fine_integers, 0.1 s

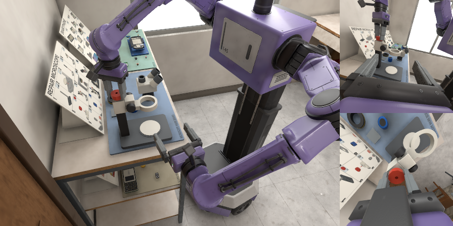R 603 -79 1085, 0 0 -100, -71 71 0, 43. L 512 172 1067, -7 -100 0, -100 7 0, 94. Base. Camera 739 575 1607, -34 -63 -70, -88 48 0
60312,-7880,108503,-12042,29004,-13,4289,51154,17169,106740,11614,-12390,11570,9400,0,0,0

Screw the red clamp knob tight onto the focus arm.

60333,-7865,108491,-11785,29110,-7,3308,51176,17129,106747,11626,-12390,11560,9400,-4,0,2
